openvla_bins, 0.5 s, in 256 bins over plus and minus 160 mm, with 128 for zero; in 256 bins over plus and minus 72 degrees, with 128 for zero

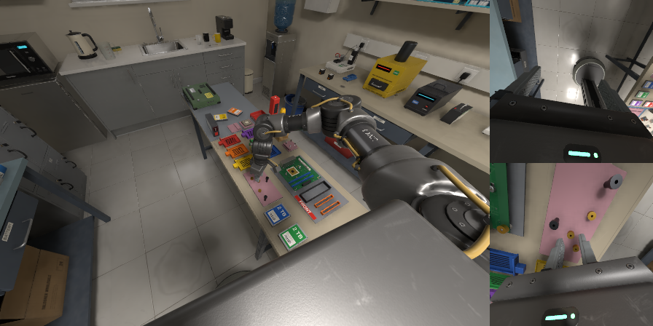R 69 67 795, 0 64 76, -49 67 -56, 28. L -549 52 304, 0 64 77, 92 -30 25, 110. Base. Camera 704, 0 -64 -77

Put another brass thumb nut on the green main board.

128 137 139 128 115 114 66 128 128 128 128 128 128 255 128 128 128
